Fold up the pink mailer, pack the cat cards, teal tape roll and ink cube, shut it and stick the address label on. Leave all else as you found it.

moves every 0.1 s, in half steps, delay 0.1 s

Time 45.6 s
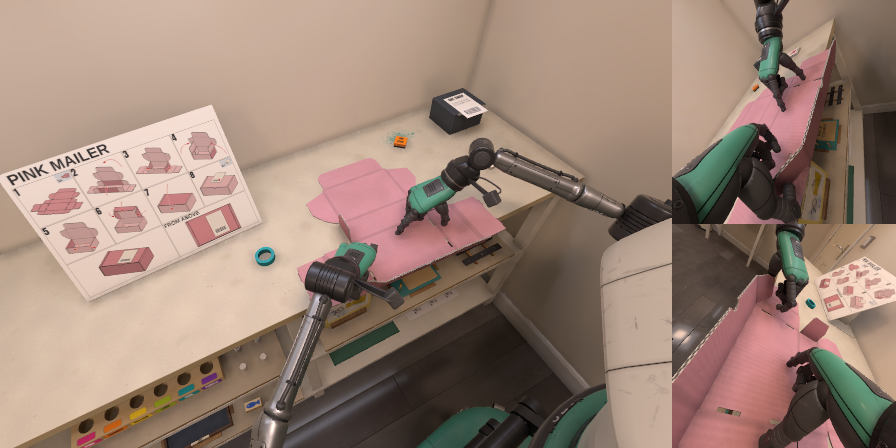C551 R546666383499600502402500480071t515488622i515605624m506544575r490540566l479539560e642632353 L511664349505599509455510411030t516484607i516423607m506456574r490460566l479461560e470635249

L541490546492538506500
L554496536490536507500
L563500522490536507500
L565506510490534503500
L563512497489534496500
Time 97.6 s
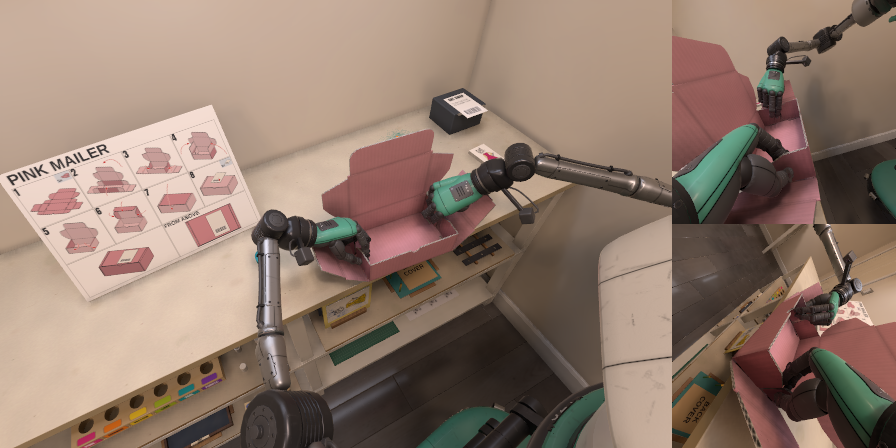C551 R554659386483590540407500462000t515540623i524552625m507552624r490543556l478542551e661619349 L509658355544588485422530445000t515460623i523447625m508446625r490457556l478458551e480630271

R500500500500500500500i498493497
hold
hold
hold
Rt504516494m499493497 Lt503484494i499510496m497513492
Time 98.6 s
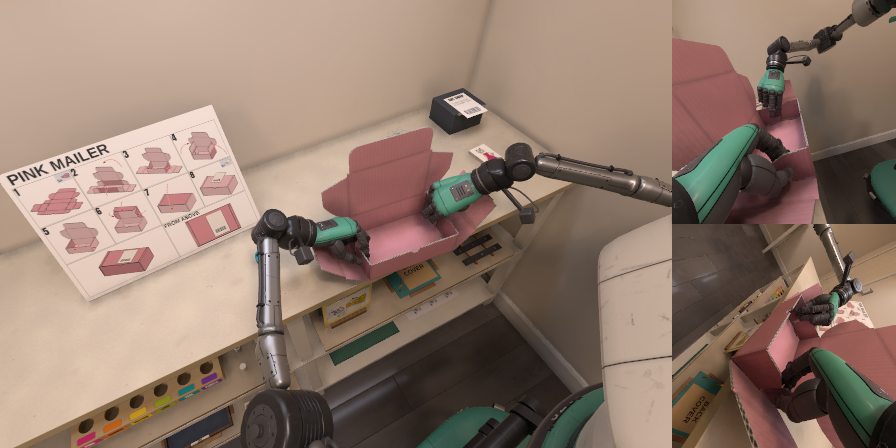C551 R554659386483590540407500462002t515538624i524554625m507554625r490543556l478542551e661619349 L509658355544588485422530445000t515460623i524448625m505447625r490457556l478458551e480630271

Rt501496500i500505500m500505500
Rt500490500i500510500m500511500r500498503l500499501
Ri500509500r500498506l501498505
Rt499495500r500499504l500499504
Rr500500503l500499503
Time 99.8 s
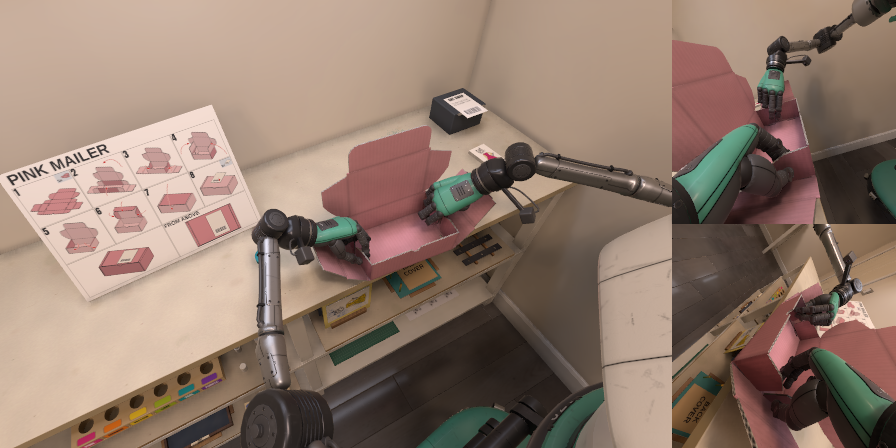C551 R554656385484590540407500462023t515528624i524566625m507566625r490541565l478538559e662618349 L509658356544588485422530445000t516459623i524448625m507447625r490457556l478458551e480630271

R517430489492504502500t500486500i500513500m500513500
R530424494484508508500t500483500i500516500m500516500
R547422501473512513500t500486500i500514500m500514500
R566434507468514516500
R581454513466516517500
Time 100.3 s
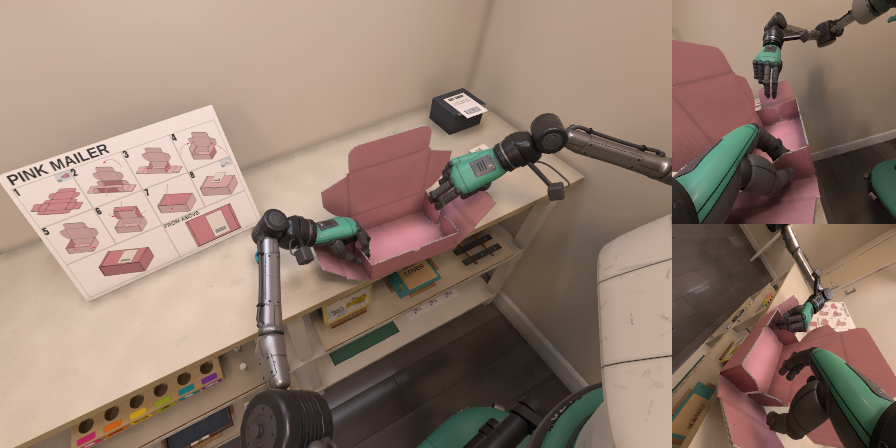C551 R562638383480594528406489469062t515509624i524586625m506585625r490541566l478538559e670608344 L509658356544588485422530445000t516459623i524447625m507447625r490457556l478458551e480630271

R591476517466516517500
R598494518468516516500
R601502519467516514500
R598504518468516516500e529448450 Li496514494m498516490
R568502511477510512500e516476470
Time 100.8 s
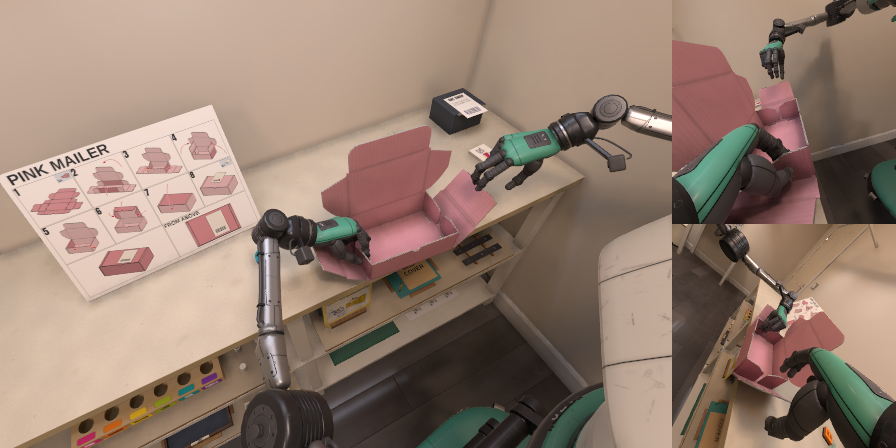C551 R587634386468595504406469489066t515507624i524587625m506587625r490541566l478538559e683590329 L509658355544588485422530445000t516459623i524447625m507447625r490457556l478458551e480630270

R529500504489504505500
hold
hold
hold
hold
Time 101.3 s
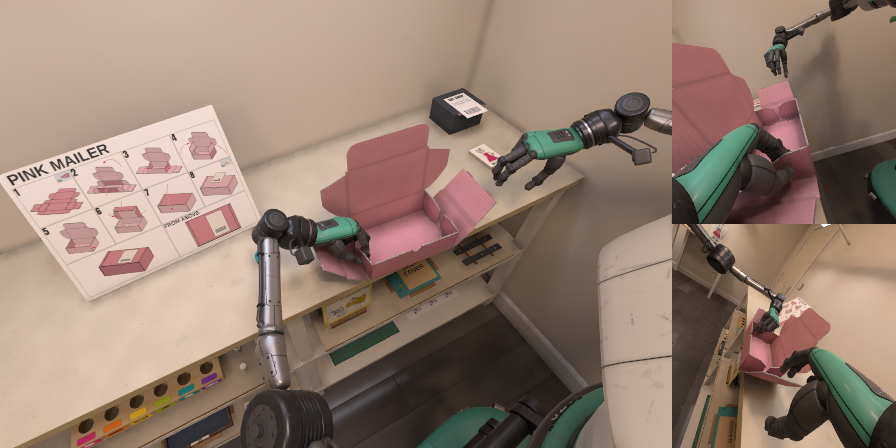C551 R593634387464593499407464495066t515507624i524587625m506587625r490541566l478538559e684589327 L509658355544588485422530445000t516459623i525447626m506447625r490457556l478458551e480630270

R499500498
R499500494
hold
hold
hold
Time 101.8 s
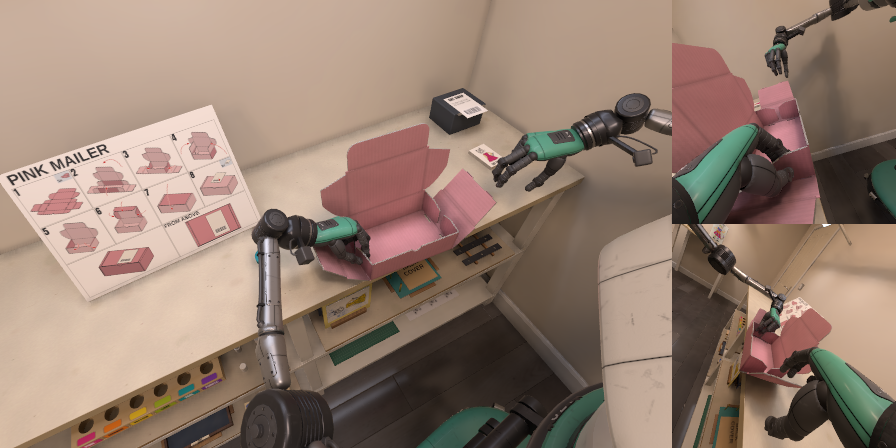C551 R593634386464593499407464495066t515507624i524587625m506587625r490541566l478538559e684588327 L509658355544588485422530445000t516459623i525447626m506447625r490457556l478458551e480630271

hold
Re501512502
Re504524500
hold
Re503522501 Lt504478490i495515493m499515490
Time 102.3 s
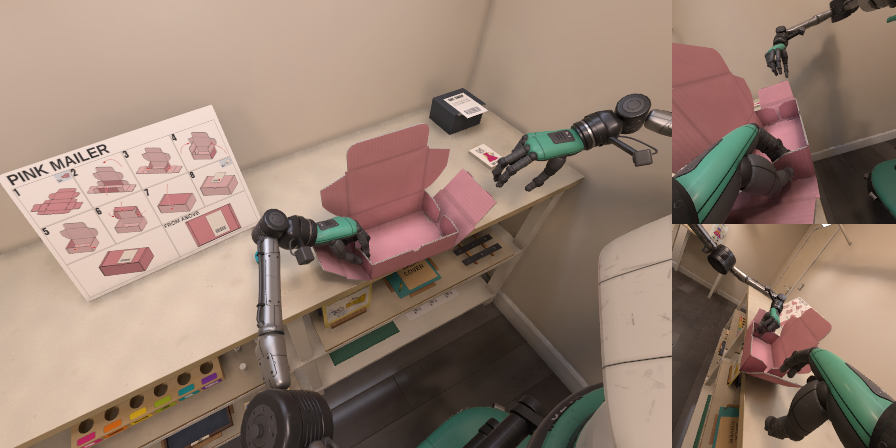C551 R593634386464593499407464495066t515507624i524587625m506587625r490541566l478538559e684591327 L509658356544588485422530445000t516459623i525448626m506447625r490457556l478458551e480630270

hold
Re504520498
Re504522498
hold
Re501516502
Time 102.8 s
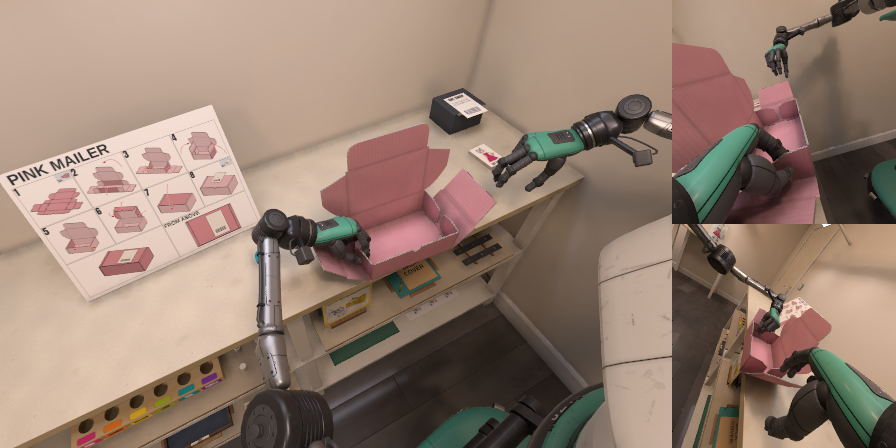C551 R593634386464593499407464495066t515507624i524587625m506587625r490541566l478538559e685596327 L509658355544588485422530445000t516459623i523447626m507447624r490457556l478458551e480630271

hold
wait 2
R500500500
hold
hold
R505522506
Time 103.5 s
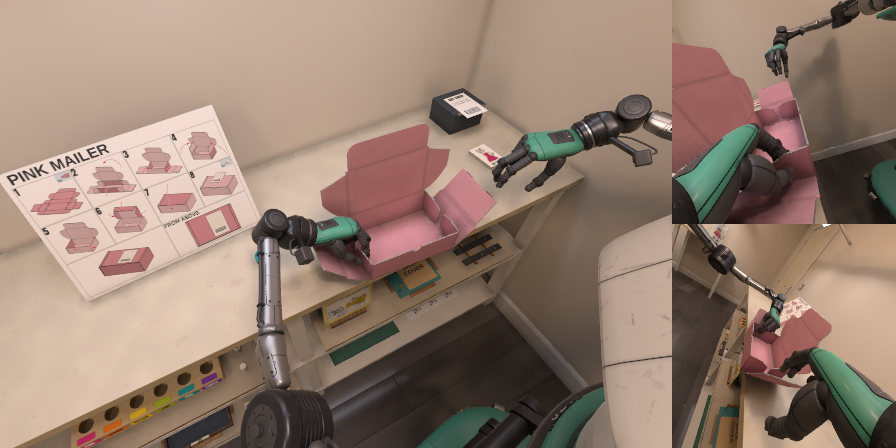C551 R593634386464593499407464495066t515507624i524587625m506587625r490541566l478538559e685598327 L509658355544588485422530445000t516459623i523447626m507447624r490457556l478458551e480630271

R511544513500498500500
R512554514
R509554513500498500500
R496552506500498500500
R481544498
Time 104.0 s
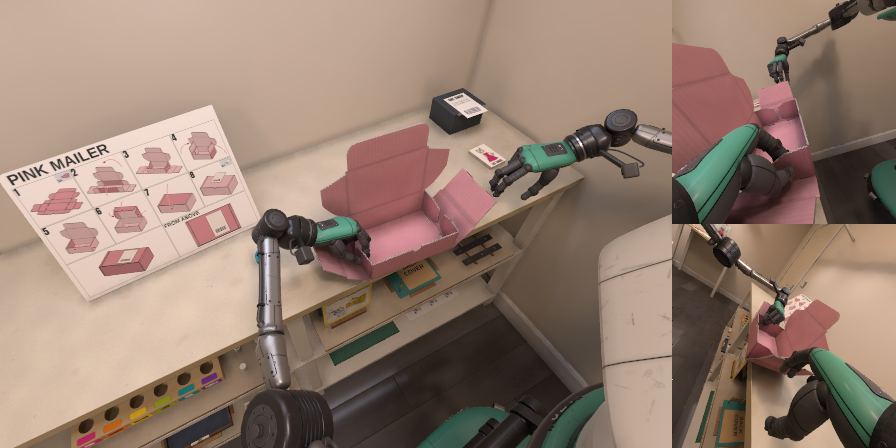C551 R594647389464593498407464493066t515507624i524587625m506587625r490541566l478538559e684599329 L509658355544588485422530445000t516459623i523447626m507447624r490457556l478458551e480630271

R462510488500496500500
R448474481500492500500
R438458480500488500500
R434462480500484500500
R430474477500482500500
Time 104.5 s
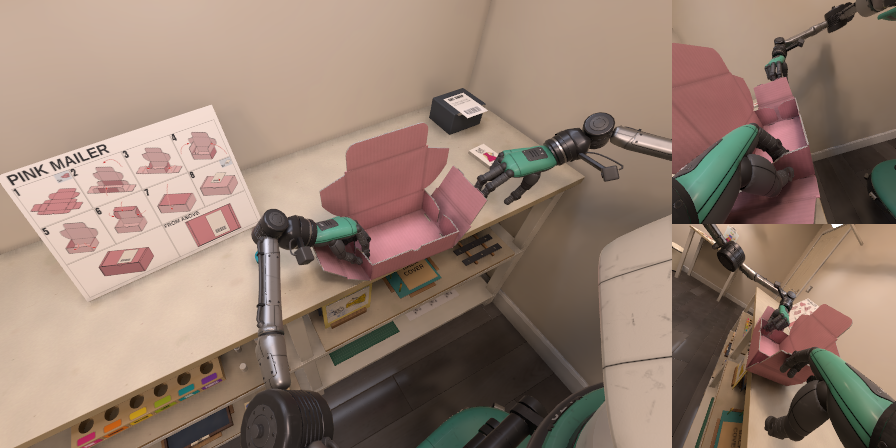C551 R581643384464593495408464486066t515507624i524587625m506587625r490541566l478538559e679600336 L509658355544588485422530445000t516459623i523447626m507447624r490457556l478458551e480630271

R428484478500480500500
R427498479500480500500
R427510479500482500500t500501500i500499500m500499500e454510543
R434528480500484500500e454506539
R441538480501486502500
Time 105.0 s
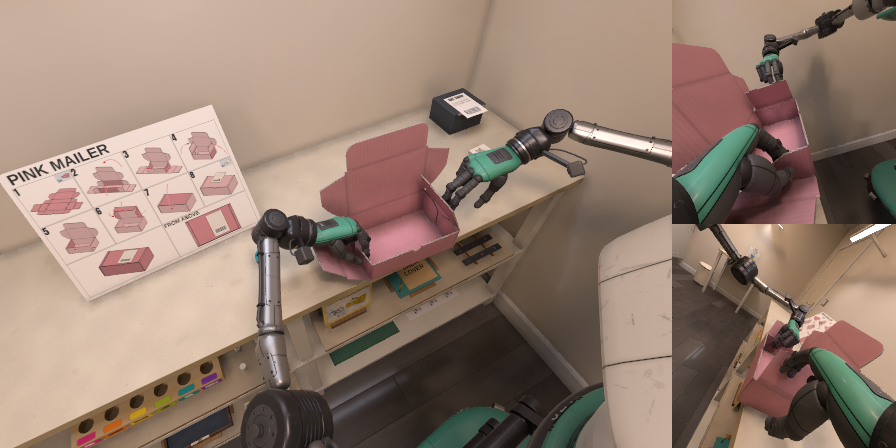C551 R563643379466593489411464470063t515507624i524583625m506587625r490541566l478538559e668603347 L509658355544588485422530445000t516459623i523448625m507447624r490457556l478458551e480630271

R455548487501490502500
R469548491500492500500t500504500i500498500m500497500
R482534496503496492500t500506500m500495500
R488520495507498483500t500506501i500495500m500495501
R491510496511500477500t500505500i500495500m500496500 Lt503479491m497516490
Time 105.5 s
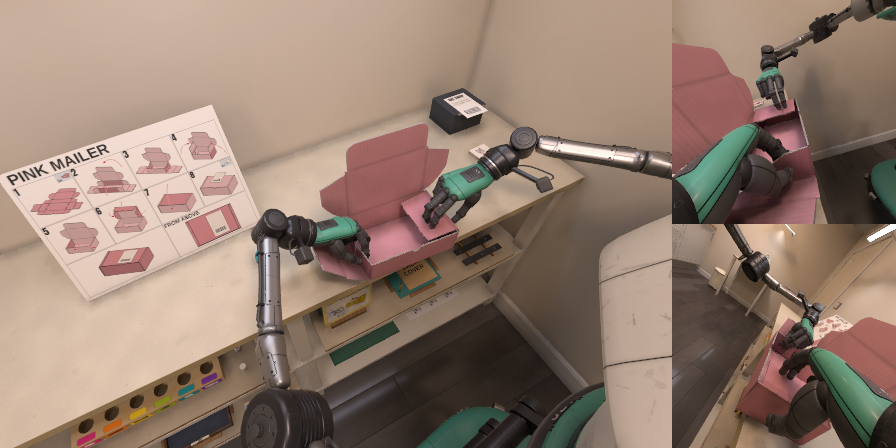C551 R555653376471595489412469464054t515512624i524581625m506582625r490541566l478538559e661605352 L509658355544588485422530445000t516460623i523448625m507447624r490457556l478458551e480630271

R491510496512500471500t500504500i500495500m500501500
R495508498512500471500t500504500i500495500m500502500
R498508501511500472500t500504500i500501500
R501506502510500475500t500504500
R501508502510500475500t500504500
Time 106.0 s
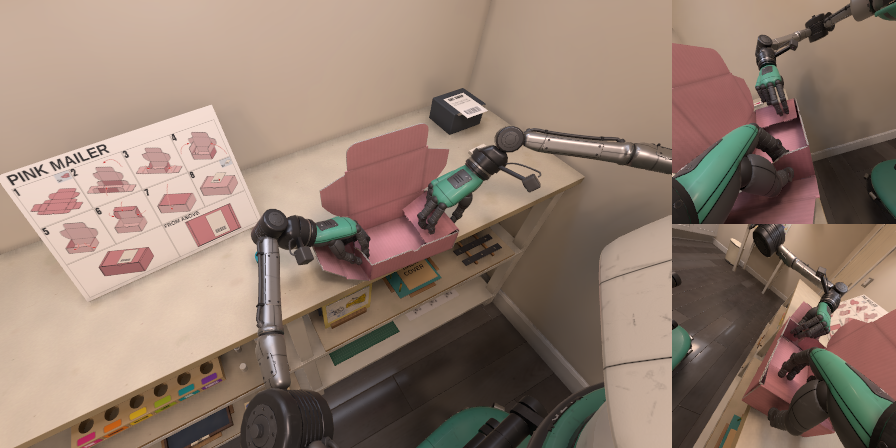C551 R555655376495600498408494462047t515518624i524578625m506582625r490541566l478538559e655603355 L509658355544588485422530445000t516460623i523448625m507447624r490457556l478458551e480630271

R503506501509500478500t500504500
R503506501508500480500e482484509
R504506503509500482500t500503500
R504504503510500479500t500503500
R501504502506500486500t500503500
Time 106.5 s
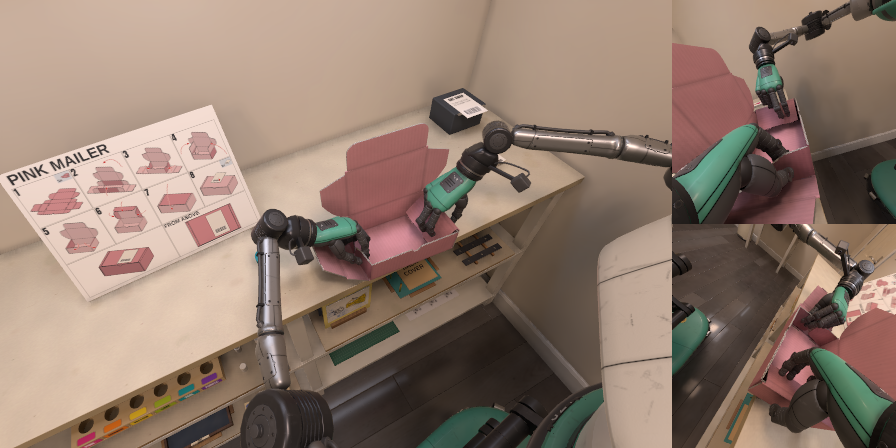C551 R556656377513599505408514463043t515523624i524580625m506582625r490541566l478538559e649600358 L509658355544588485422530445000t516460623i523447626m507447624r490457556l478458551e480630271

R501504502504500494500t500503500
R504504503t500503500
R506504504t500503500
Rt500503500
Rt500503500i500500501
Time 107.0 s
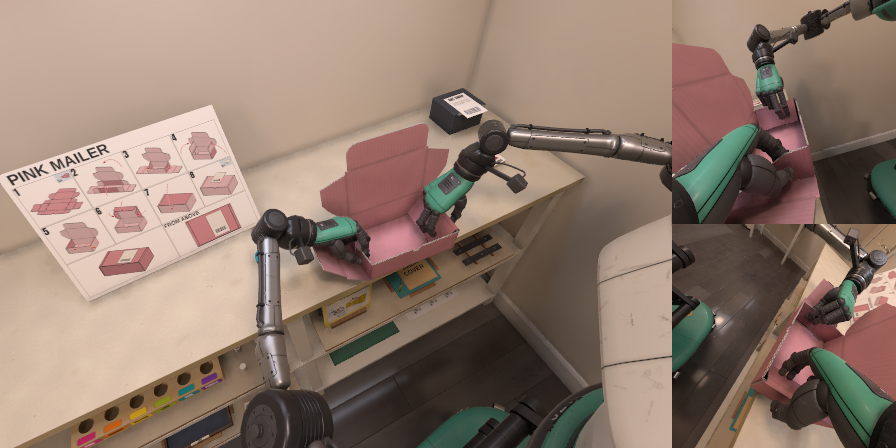C551 R557656377516599507409517463038t515528624i524580625m506582625r490541566l478538559e649600358 L509658355544588485422530445000t516460623i523447626m507447624r490457556l478458551e480630271

Rt500503500i500500501
Rt500503500i500499500
Ri500499499
Rt500502500
Rt500502500
hold
Rt499502500
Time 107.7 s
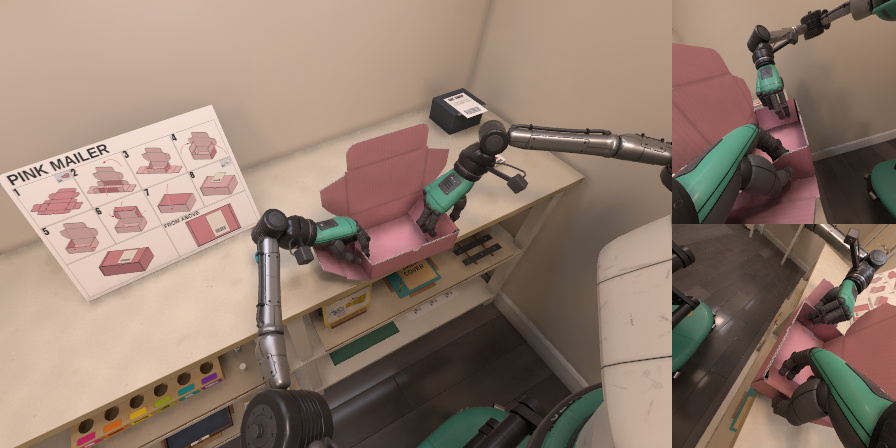C551 R557657377516599507409517463034t516533624i524581625m506583625r490541566l478538559e649600358 L509658355544588485422530445000t516460623i523447626m507447624r490457556l478458551e480630271

R501500502499500503500t499503500
R503500501494500514500t499500500
R505500502488500526500t501505498i499496500m500497500l501501500
R508500503487500531500r500500499l501501499
R509500504487500531500i500495500m500496500r500500498l501501498
R506498504487500531500t501505499i500495500r500500497
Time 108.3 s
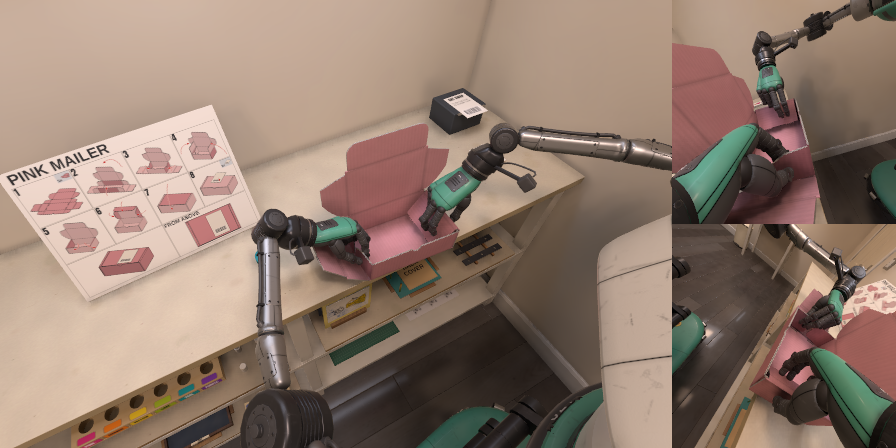C551 R558657377498600499407498462031t515535624i523580625m506581625r490541565l479539559e656603355 L509658355544588485422530445000t516460623i523447626m507447624r490457556l478458551e480630271

R506498504487500531500t501506499i500495500m500497500l500500498
R506500504487500531500t501507498r500500498l500500498
R506502504487500531500t501509497i499494499m500496499r500500498
R506500504487500531500t501510497i499494499m500496499
R505500502489500528500t501510497i500494499m500496499l500501499
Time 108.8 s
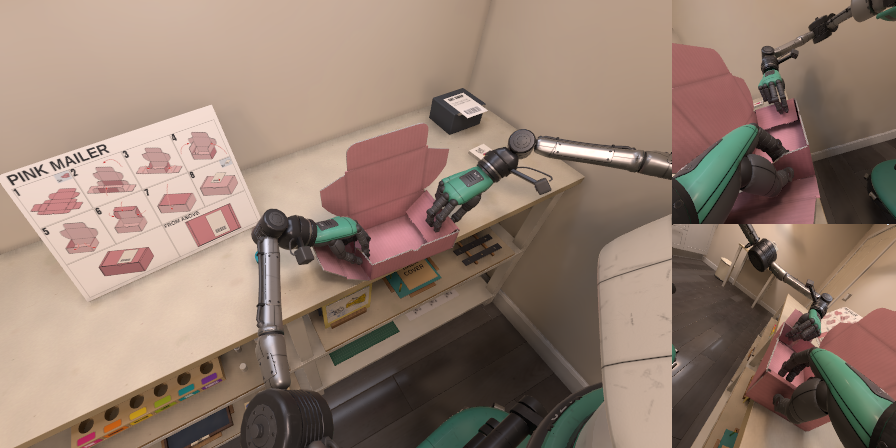C551 R558656378470595488412468464025t516537623i523577625m506578625r490541562l479540556e662607351 L509658355544588485422530445000t516460623i523447625m507447624r490457556l478458551e480630271

R503500501493500517500t501510497i500494500r500501499
hold
Ri499494499m500496499
Rt500510497i499493499r500500499
hold
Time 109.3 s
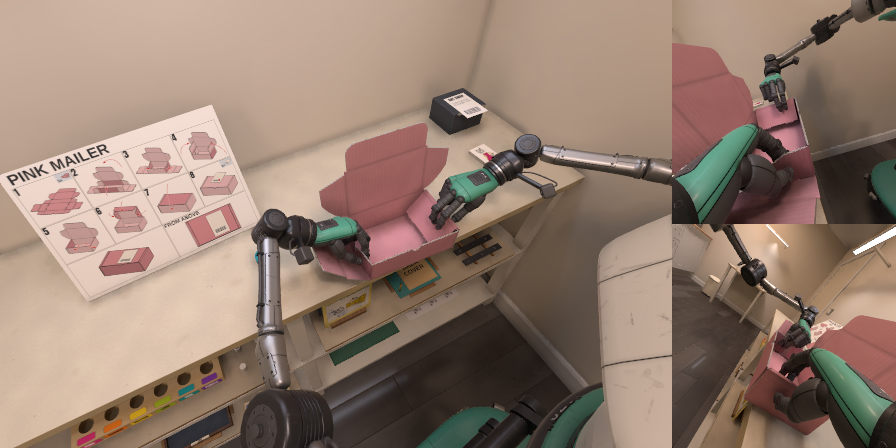C551 R559656378460590484416457466022t516538623i523575625m506576624r490542561l478541555e663608350 L509658355544588485422530445000t516460623i523448625m507447624r490457556l478458551e480630271

Ri500494499l501500499
hold
R499500498499500503500
R500500500496500509500
R500502500495500512500
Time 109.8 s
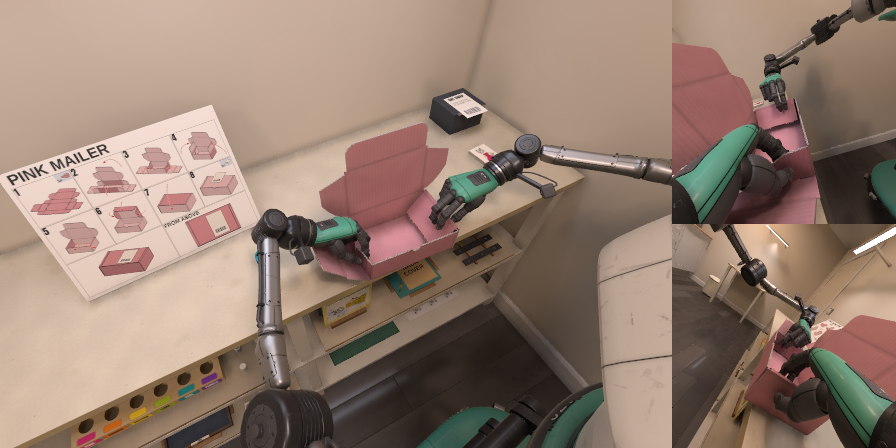C551 R559656378459590484417456466022t515538623i524575625m506575624r490541560l479541554e664608350 L509658355544588485422530445000t516460623i523448625m507447624r490457556l478458551e480630271

Rm500498500
hold
hold
R497500499501498488500
R495500498501496475500
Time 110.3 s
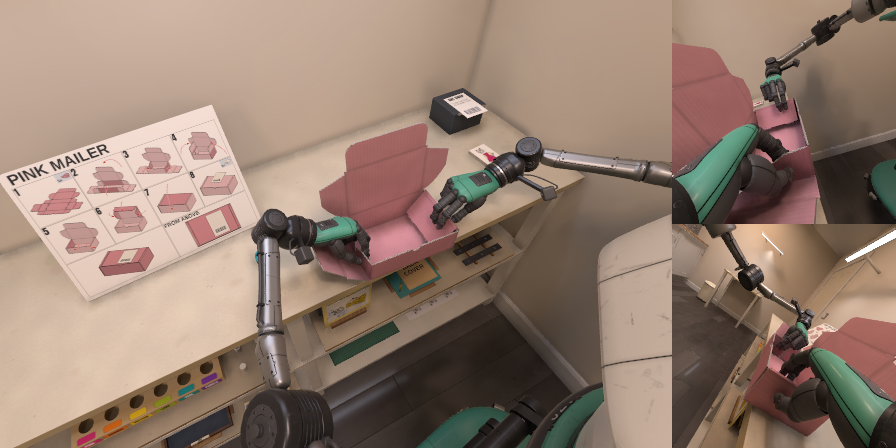C551 R559656378456588482418453467021t515538623i524574625m506575625r490541560l479541554e663608350 L509658355544588485422530445000t516460623i523448625m507447624r490457556l478458551e480630271

R493502499501496466500t501510496i499494499m500497499e475486517 Lt502480492
R490504498501498466500t501511496m500497499
R491504500503498465500t502512496i500494500m500497500
R493506499503496465500t502513496m500497500
R493506499502496463500t502514495i500494499m500496500r500500499
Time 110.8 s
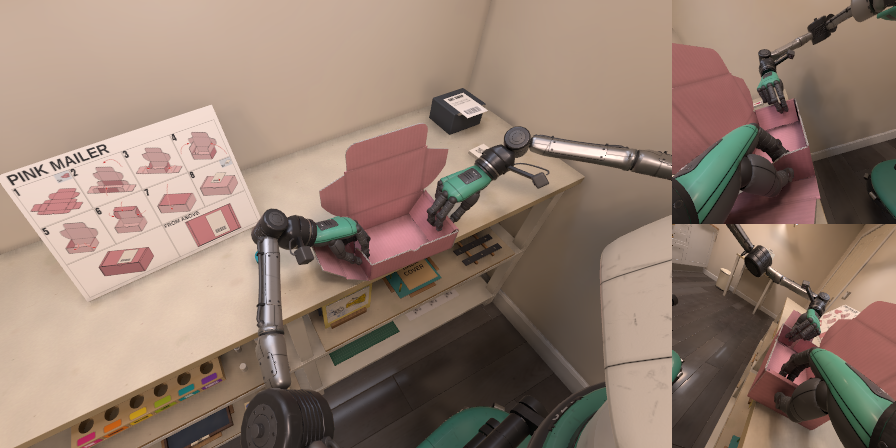C551 R559657378483597482409477465017t515540623i524571625m506573624r490541560l479541554e656606354 L509658355544588485422530445000t515460623i523448625m507448624r490457556l478458551e480630271

R490508498502498463500t502515494i499493498m500495499l500500499e455482522
R490508498502498463500t502515494i499493498m500495499r500501499
R490510498503498465500t502517493
R493518499497500468500t502519492r500501499
R494526501490502471500t502521491i499494499l500501499
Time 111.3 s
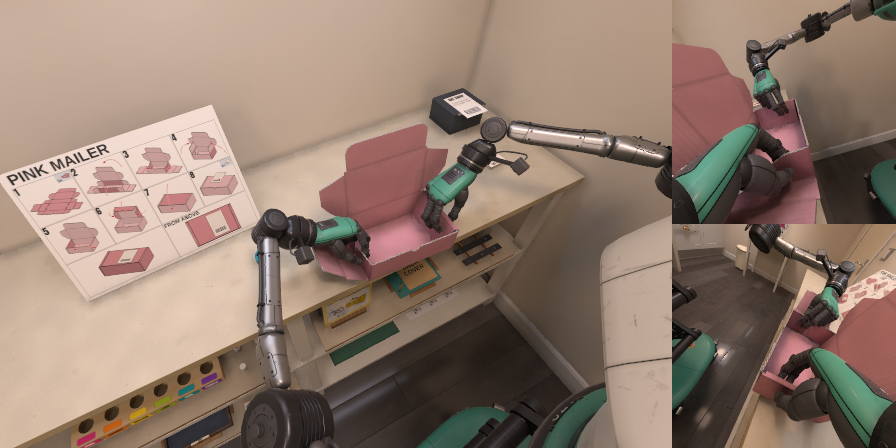C551 R558657378512598483407505463014t515540623i524568624m506571623r490542559l479541553e645602359 L509658355544588485422530445000t515460623i523448625m507448624r490457556l478458551e480630271

R494532501486502471500t503522490m499494499r500500499
R496538500488502472500t503524489i499493499m499492498
R498538501492502479500 Lt503479491m498515491
Rt503528487i499493499m500491498r499500501l500500499
hold
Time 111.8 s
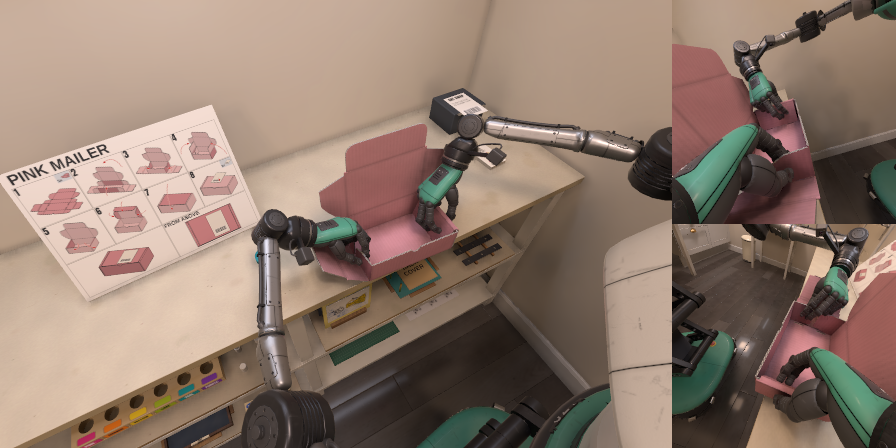C551 R557657378528593475409517463016t515537624i523565623m506571623r490542556l478542552e636602362 L509658355544588485422530445000t515460623i523448625m506448624r490457556l478458551e480630271

hold
R504528500509498500500
R504522496521496505500t503530487r500501500
R506514495527496509500
R504508494530494510500
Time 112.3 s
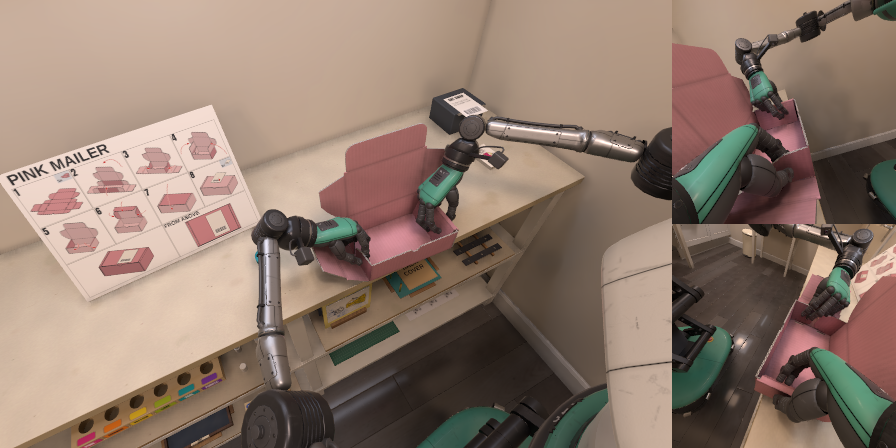C551 R557657378524596485409517463016t515537624i524566623m507571624r490543556l478541551e642601361 L509658355544588485422530445000t515460623i523448625m506448624r490457556l478458551e480630271

R504504494530494512500e537486488
R501500493528494511500
R500500496519496506500
hold
hold
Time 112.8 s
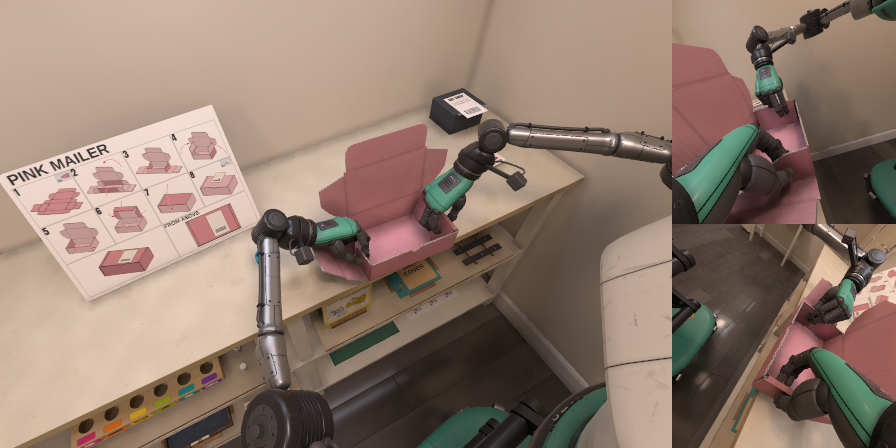C551 R557656377516599506409517463015t515538624i523567624m507569624r490543556l478541551e649599358 L509658355544588485422530445000t515460623i523448625m506447625r490457556l478458551e480630271

R503502501497500513500
R505500502490500525500
R508500503487500531500i499491498
R506500504488500533500
R506502504488500533500t503525488i498488497
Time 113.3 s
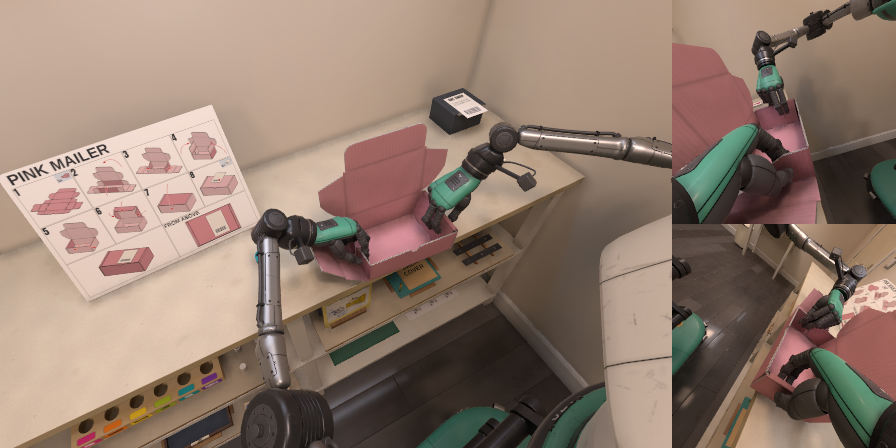C551 R558656377498600499407498462013t515541624i524569625m507569624r490543556l478541551e656602355 L509658355544588485422530445000t515460623i523448625m506447625r490457556l478458551e480630271

R506500504488500533500
R506500504486500534500
R505500502486500534500
R505500502486500534500t504521490i499486495m499491496
R504500503487500531500
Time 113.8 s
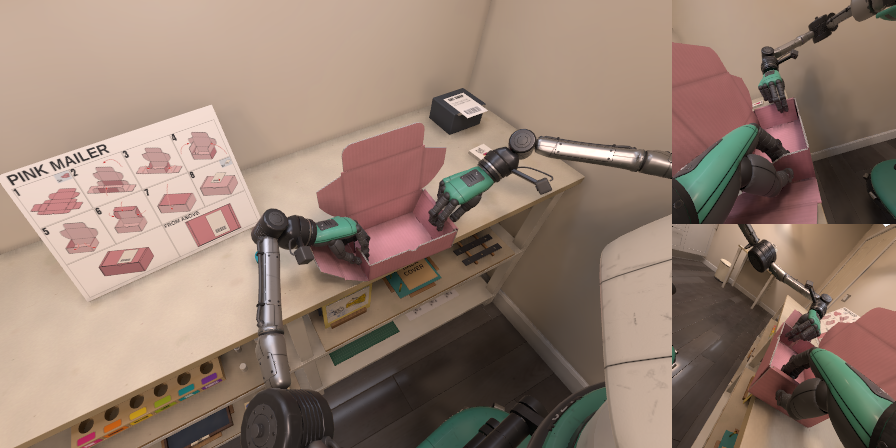C551 R559656378469594488413467464012t515544622i523570625m507571625r490543556l478541551e663606351 L509658355544588485422530445000t515460623i523449625m506447625r490457556l478458551e480630271

R503502501491500522500t503518492i499484495m499489496
R500500500
hold
hold
R500500500497500504500
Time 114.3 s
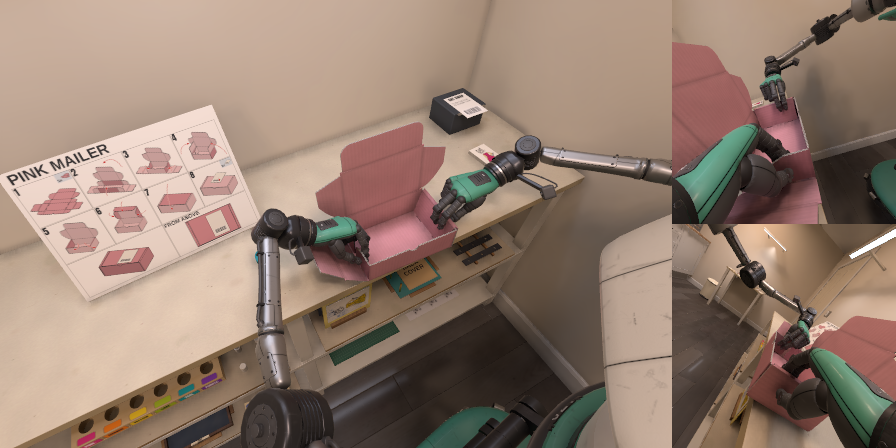C551 R559656378458589483417455466011t515545622i523570625m506571625r490543556l478541551e664608350 L509658355544588485422530445000t515460623i523449625m506447625r490457556l478458551e480630271

R500500500497500508500
hold
hold
hold
Rt503516493 Lt505479491
